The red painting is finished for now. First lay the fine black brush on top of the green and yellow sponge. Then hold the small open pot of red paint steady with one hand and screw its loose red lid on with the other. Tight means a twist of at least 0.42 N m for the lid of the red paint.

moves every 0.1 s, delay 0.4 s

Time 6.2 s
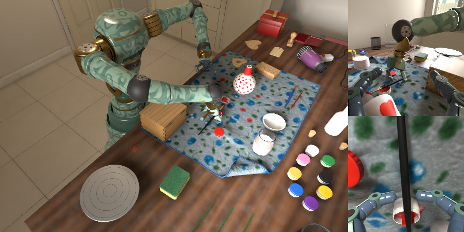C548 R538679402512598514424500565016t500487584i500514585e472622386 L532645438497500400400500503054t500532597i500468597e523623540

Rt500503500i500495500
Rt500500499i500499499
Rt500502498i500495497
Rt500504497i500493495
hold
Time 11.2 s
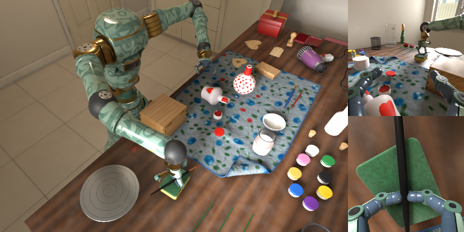C548 R500676334501600500444500583004t500491584i500506584e447621367 L532645438497500400400500503054t500532597i500468597e523623540

Rt500500499i500500499
Rt500495501i500507501
Rt500493502i500509501
Ri500509501
Rt500495501i500508501
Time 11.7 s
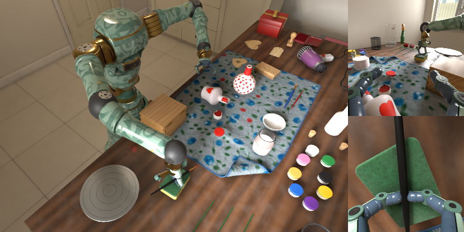C548 R500676334501600500444500583004t500491584i500506584e447621367 L532645438497500400400500503054t500532597i500468597e523623540

Rt500496500
Rt500496500
R499498500i500503501
R499493501
R501487505
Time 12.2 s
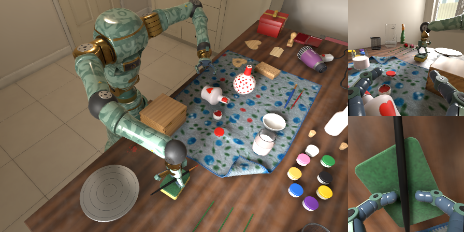C548 R500676334501600500444500583019t500485584i500515584e447621367 L532645438497500400400500503054t500532597i500468597e523623540

R505480512t500504499i500497499
R512477522t500508497i500491496
R519478533500499500500t500503500i500497499e509486505
R523484540500498500500t500504499i500493497e513485508
R525491544500497500500t500497502i500502502
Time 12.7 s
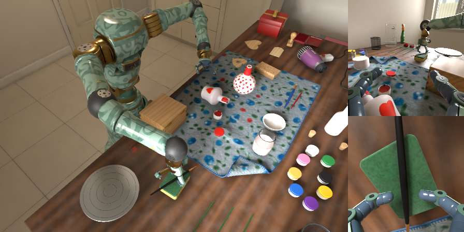C548 R502671336501600500444500583024t500483584i500517585e446618367 L532645438497500400400500503054t500532597i500468597e523623540

R526497546500496500500i500503502
R527501547500495500500t500497501
R528502547500494500500
R527502546500494500500e529500520
R527502546500495500500
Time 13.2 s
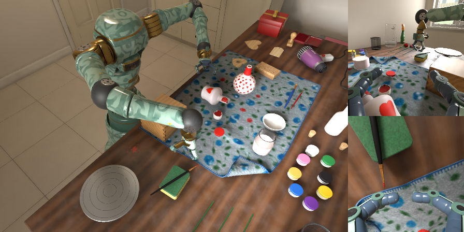C548 R514664357500600500440500580016t500486584i500513584e453612371 L532645438497500400400500503054t500532597i500468597e523623540

R527501546500495500500
R527502547500494500500
R527502547500494500500
R526502545500495500500e528507538
R524501542500495500500
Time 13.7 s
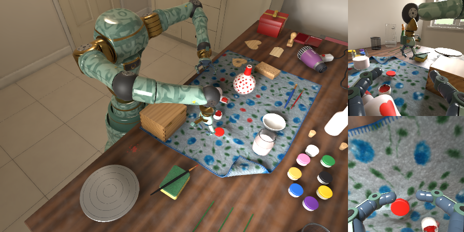C548 R530666383500600500432500574019t500485584i500515585e467613382 L532645438497500400400500503054t500532597i500468597e523623540

R520501536500496500500
R513501526500497500500
R507500514500498499500
R501499505
hold
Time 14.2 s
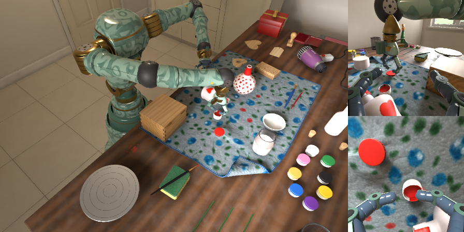C548 R544667406499600500426500567019t500485584i500515585e481617401 L532645438497500400400500503054t500532597i500468597e523623540

hold
hold
R498499500
hold
Rt500496504i500504504
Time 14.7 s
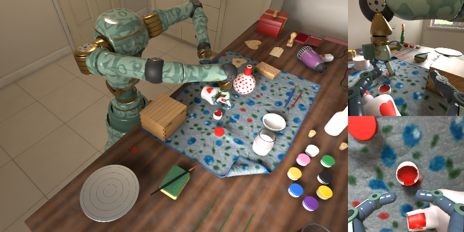C548 R546667410500600500424500566019t500485584i500515585e483618405 L532645438497500400400500503054t500532597i500468597e523623540

Rt500486511i500514511
Rt500476512i500526512
Rt500473507i500528507
Rt500480501i500521501
Rt500489499i500510499
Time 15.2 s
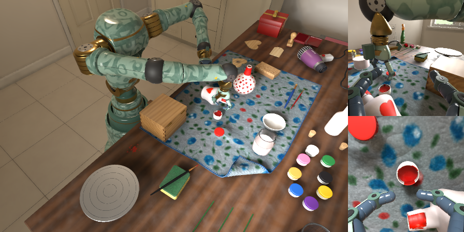C548 R546667410500600500424500566024t500482587i500517587e483618405 L532645438497500400400500503054t500532597i500468597e523623540

hold
hold
R497501500t500504500i500494500
R497504500t500513500i500488500
R497507500t500511501i500491501
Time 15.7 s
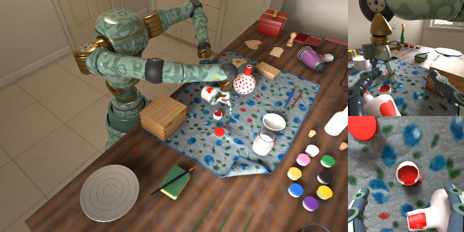C548 R546667410500600500424500566083t500451596i500549597e483618405 L532645438497500400400500503054t500532597i500468597e523623540

R496510500501500500500t500509502i500486502
R495512500t500499500i500497500
R496513500t500498499
R497512500t500499498
R498511500t500503500i500495500
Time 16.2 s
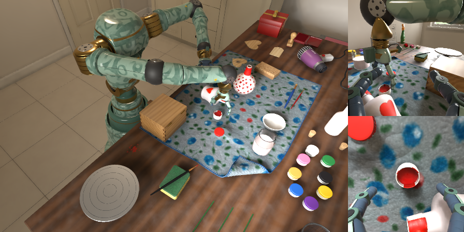C548 R546670410500600500425500566064t500462598i500537598e483620405 L532645438497500400400500503054t500532597i500468597e523623540

R498508501t500518500i500474497
R498505501t500501500i500501499
hold
hold
hold
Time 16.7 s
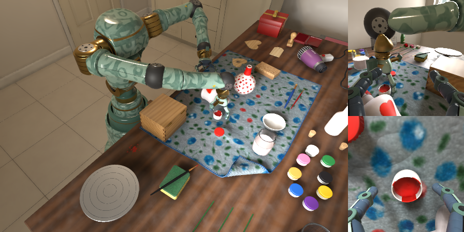C548 R546676410500600500424500566058t500464597i500533598e483623404 L532645438497500400400500503054t500532597i500468597e523623540

Ri500503500
hold
hold
R497499499
R496499499
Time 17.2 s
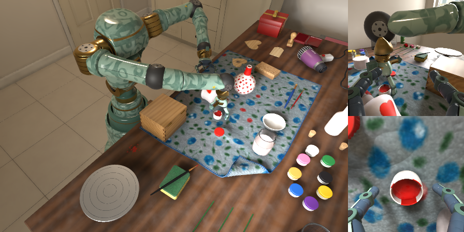C548 R546678410500600500424500566061t500463597i500535597e483624405 L532645438497500400400500503054t500532597i500468597e523623540

hold
hold
hold
Rt500506500i500495500
hold
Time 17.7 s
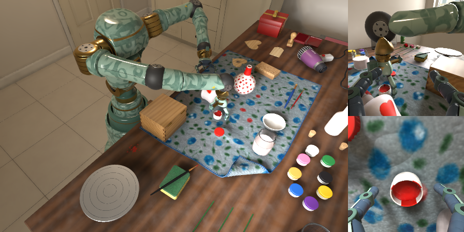C548 R545678409500600500425500566062t500463597i500536597e483624404 L532645438497500400400500503054t500532597i500468597e523623540

Ri500495500
Ri500495500
Ri500495500
Rt500501500i500495500
Rt500502500i500495500
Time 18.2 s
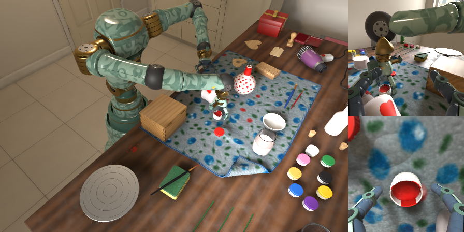C548 R545678409500600500424500566053t500469597i500532597e483624404 L532645438497500400400500503054t500532597i500468597e523623540

Rt500503500i500495500
Rt500503500i500495500
Rt500504500i500495500
Rt500505500i500495500
Rt500505500i500495500
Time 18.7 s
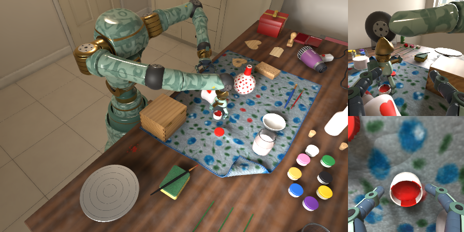C548 R545678409500600500424500566043t500471597i500525597e483624404 L532645438497500400400500503054t500532597i500468597e523623540

Rt500505500i500495500
Rt500501500i500498500
Rt500507498i500490497
Rt500512497i500482494
Rt500515496i500478492
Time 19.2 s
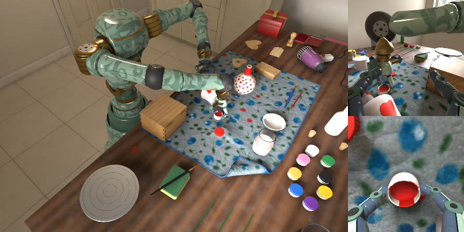C548 R545678409500600500424500566033t500476597i500520597e483624404 L532645438497500400400500503054t500532597i500468597e523623540

Ri500479492
Rt500516496i500479492
Rt500514496i500482493
R498497500t500509498i500488496
R498493500t500507499i500490498
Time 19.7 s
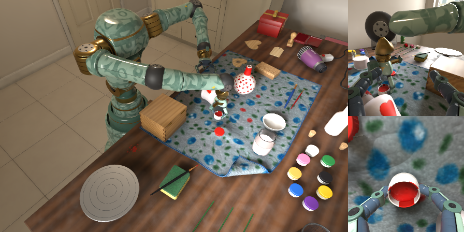C548 R545678409500600500424500566030t500477596i500518597e483624404 L532645438497500400400500503054t500532597i500468597e523623540

R497485500i500490497
R497474500e499484500
R498463500
R497456500500501500500
R495458501500505500500
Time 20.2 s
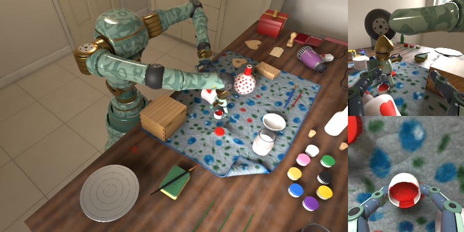C548 R545676410500600500424499566031t500477596i500519597e483623404 L532645438497500400400500503054t500532597i500468597e523623540

R492466502500510500500
R489476503500515500500
R486484503500520500500e492484491
R485489503500523500500
R485490503500524500500
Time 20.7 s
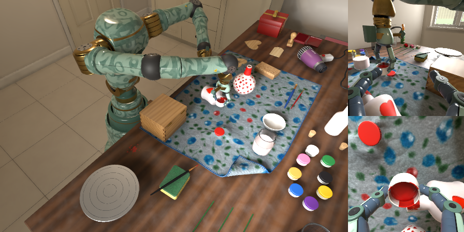C548 R544655410500600500430500571031t500477597i500518597e481611402 L532645438497500400400500503054t500532597i500468597e523623540

R484490503500524500500
R484490503500524500500
R485490504500524500500 L498499497
R486491504500523500500 L498500491
R488493502500519500500e493490497 L499501482500499499500
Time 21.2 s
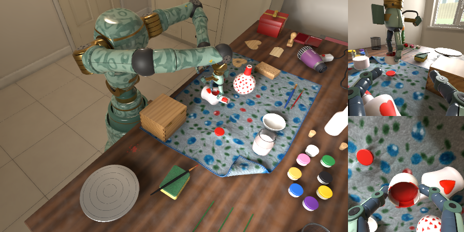C548 R537648411500600500464500593031t500477597i500518597e475603396 L532645438497500400400500503054t500532597i500468597e523623540

R491494501500513500500 L498502471
R494496501500508500500 L497503465
L497502464e519504465
L497501469e515503467
L497501476
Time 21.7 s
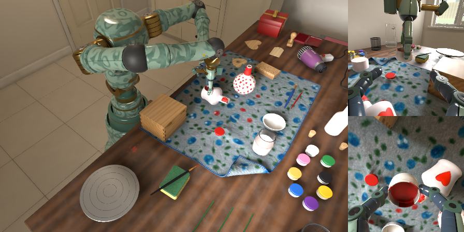C548 R531644413500600500500500600031t500477597i500518597e471597393 L532646431497500400400501503054t500532597i500468597e528622532

L498499483
L498498489
L498499494
hold
hold
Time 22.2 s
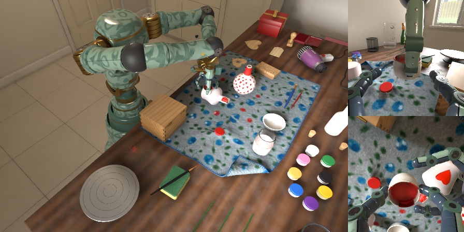C548 R531644413500600500503500600031t500477597i500518597e470597393 L532647416497500400400501503054t500532597i500468597e535622517

hold
hold
hold
R499499500
hold
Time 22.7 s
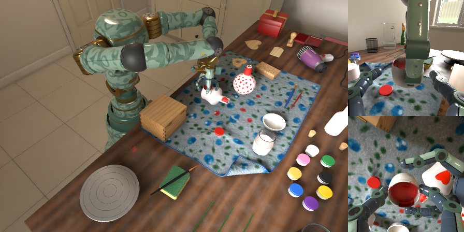C548 R530644413500600500503500600031t500477597i500518597e470597393 L532647414497500400400501503054t500532597i500468597e536622516

hold
hold
hold
hold
hold
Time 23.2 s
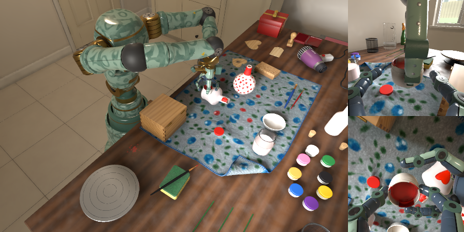C548 R531644413500600500503500600031t500477597i500518597e471597393 L532647414497500400400501503054t500532597i500468597e536622516

hold
hold
hold
hold
hold
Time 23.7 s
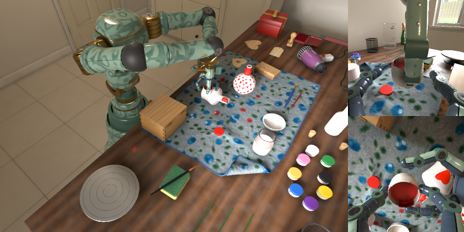C548 R531644413500600500503500600031t500477597i500518597e471597393 L532647414497500400400501503054t500532597i500468597e536622516

hold
hold
hold
hold
hold
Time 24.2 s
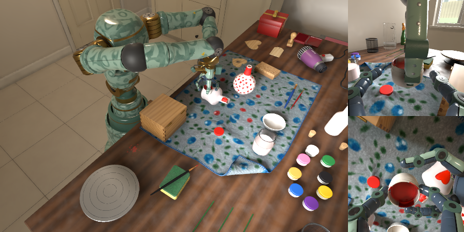C548 R531644413500600500503500600031t500477597i500518597e471597393 L532647414497500400400501503054t500532597i500468597e536622516

hold
hold
hold
hold
hold
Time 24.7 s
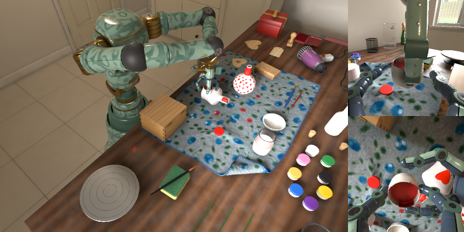C548 R531644413500600500503500600031t500477597i500518597e471597393 L532647414497500400400501503054t500532597i500468597e536622516

hold
hold
hold
hold
hold
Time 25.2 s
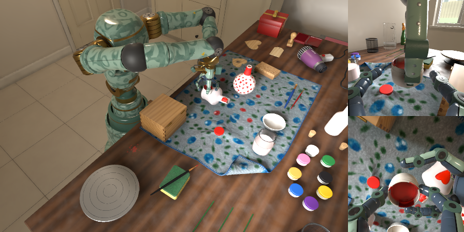C548 R531644413500600500503500600031t500477597i500518597e471597393 L532647414497500400400501503054t500532597i500468597e536622516

hold
hold
hold
hold
hold
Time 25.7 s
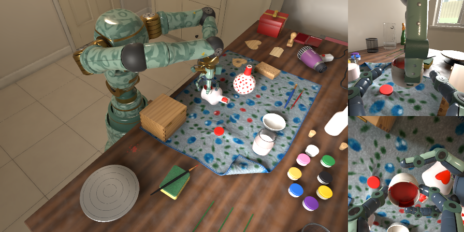C548 R531644413500600500503500600031t500477597i500518597e471597393 L532647414497500400400501503054t500532597i500468597e536622516

hold
hold
hold
hold
hold
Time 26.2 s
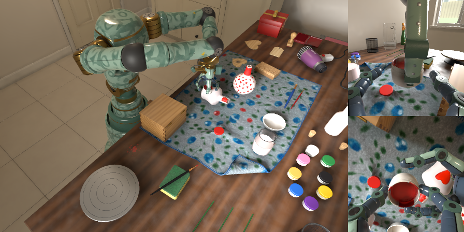C548 R531644413500600500503500600031t500477597i500518597e471597393 L532647414497500400400501503054t500532597i500468597e536622516

hold
hold
hold
hold
L497499498t500494500i500505500
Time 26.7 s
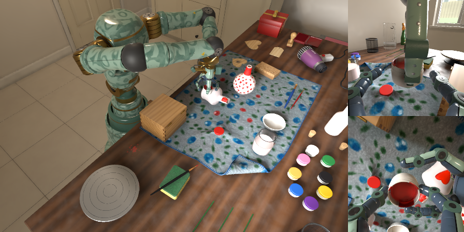C548 R531644413500600500503500600031t500477597i500518597e471597393 L532647414497500400400501503054t500532597i500468597e536622516

L496499496500501500500
Li500505500
Lt500499500i500505500
Lt500496500i500505500
Lt500496500i500505500
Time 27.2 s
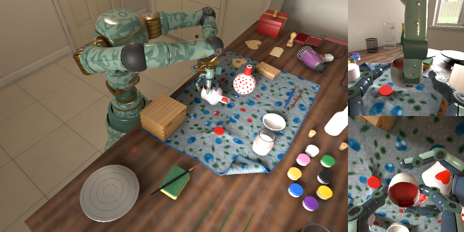C548 R531644413500600500503500600031t500477597i500518597e471597393 L531647414497500400400501503047t500528597i500471597e536622515

Lt500495500i500505500
Lt500495500i500505500
Lt500495500i500502500
Lt500494498i500509498
Lt500482493i500527489
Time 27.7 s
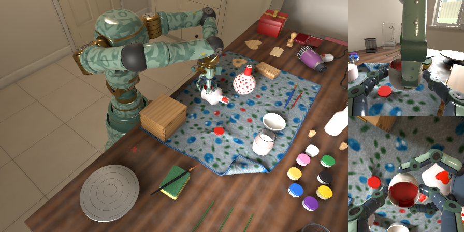C548 R531644413500600500503500600031t500477597i500518597e471597393 L531647413497500400400500503035t500523597i500477597e536622515

Lt500473486i500539476
Rt500506499i500492498 Lt500471484i500541472
Rt500502500i500497500 Lt500470484i500540472
Rt500499500i500501500
Rt500496500i500503500 Lt500471484
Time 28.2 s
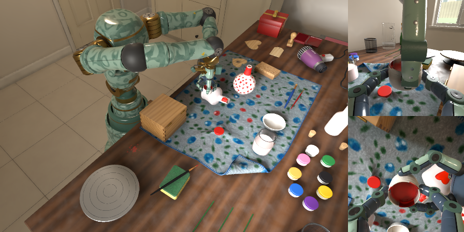C548 R531644413500600500503500600031t500477597i500519597e471597393 L531647413497500400400500503029t500520596i500480596e536622515

Rt500495500i500504500
Rt500493500i500509500
Rt500496500
Ri500505500
hold
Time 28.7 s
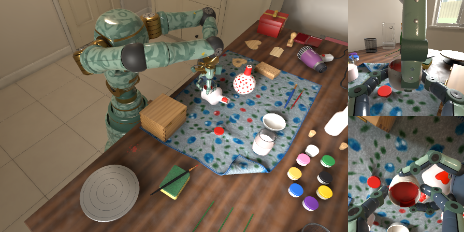C548 R531644413500600500503500600037t500474597i500522597e471597393 L531647413497500400400500503029t500519596i500480596e536622515

hold
hold
R499495500
R499491499
R501485493
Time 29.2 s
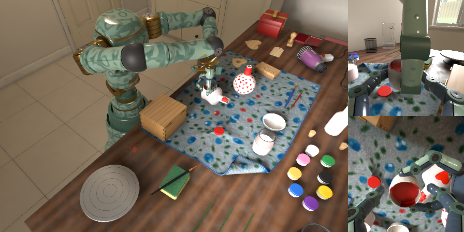C548 R531644413500600500503500600048t500470597i500529597e471597393 L531647413497500400400500503029t500519596i500480596e536622515

R504483486500500499500
R508490477500499498500
R512501468500499496500
R514515464499498494500e504514496
R513527465499498492500
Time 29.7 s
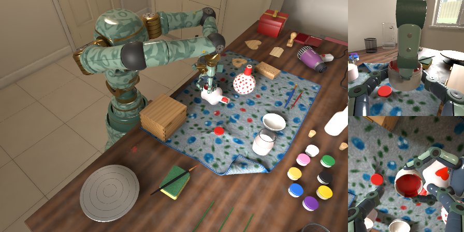C548 R532639410500600500503500600048t500470597i500529597e470596394 L531647413497500400400500503029t500519596i500480596e536622515

R511535471500498492500
R508539477500498493500
R505540485
R502538491
R501529495
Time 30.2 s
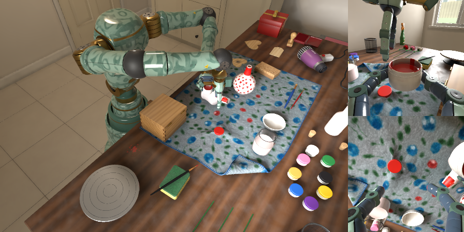C548 R540649393511599500500500600048t500470597i500529597e471604390 L531647413497500400400500503029t500519596i500480596e536622514

R500518497
R499508499
R498502500
hold
hold
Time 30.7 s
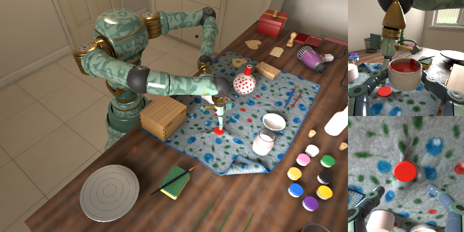C548 R542666388514599500499500600048t500470597i500529597e473615388 L531647413497500400400500503029t500519596i500480596e536622515

R498502500i500501500
R499505500499500500500e504502505
R500510501498500500500
R501513501497500500500
R501515501497500501500
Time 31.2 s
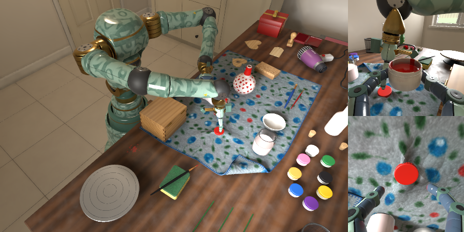C548 R542667388514599500499500600048t500470597i500529597e473615388 L531647413497500400400500503029t500519596i500480596e536622515

R500514500
R499511500499500500500
R498508500
R498505500
R498503500
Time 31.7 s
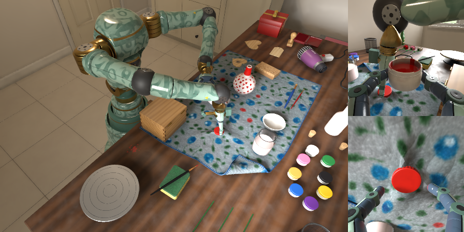C548 R544675388513599496499504600049t500470597i500530597e476619391 L531647413497500400400500503029t500519596i500480596e536622514

hold
hold
hold
hold
hold
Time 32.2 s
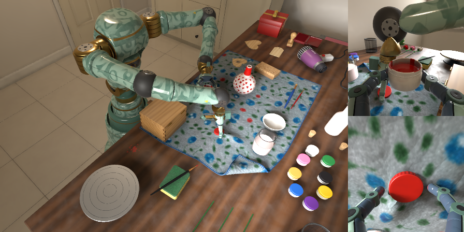C548 R544678388513599495499505600049t500470597i500530597e476621391 L531647413497500400400500503029t500519596i500480596e536622514

hold
hold
hold
hold
hold
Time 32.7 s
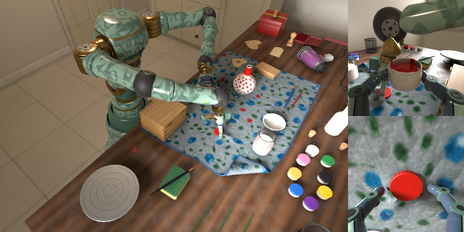C548 R544678388513599495499505600049t500470597i500530597e476621391 L531647413497500400400500503029t500519596i500480596e536622514

hold
hold
hold
hold
hold
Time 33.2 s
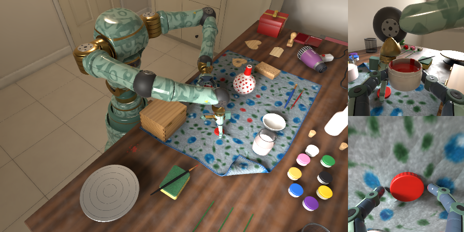C548 R544678388513599495499505600049t500470597i500530597e476621391 L531647413497500400400500503029t500519596i500480596e536622514

hold
hold
hold
hold
hold
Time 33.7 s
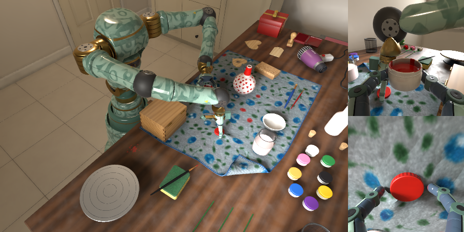C548 R544678388513599495499505600049t500470597i500530597e476621391 L531647413497500400400500503029t500519596i500480596e536622514

hold
hold
hold
hold
hold
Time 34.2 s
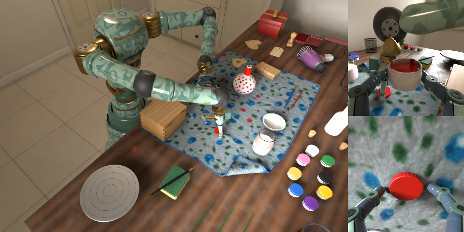C548 R544678388513599495499505600049t500470597i500530597e476621391 L531647413497500400400500503029t500519596i500480596e536622514

hold
hold
hold
hold
hold
